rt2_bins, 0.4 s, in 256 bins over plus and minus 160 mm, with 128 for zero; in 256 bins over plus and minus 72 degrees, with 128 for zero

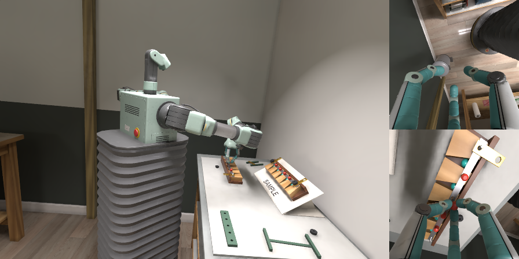R 527 -147 94, -1 -2 -100, -70 71 0, 11, tips 0 -13 146, 12 6 147, -12 7 146. L 356 384 197, 0 0 -100, -39 -92 0, 44, tips 0 30 147, 26 -15 147, -26 -15 147. Base. Camera -508 -913 547, 66 72 -21, 74 -66 9

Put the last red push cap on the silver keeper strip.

0 128 126 128 128 128 128 255 128 128 128 128 128 128 128 128 128 128 128 128 128 128 128 176 128 128 128 128 128 128 128 128 128 128 128 128
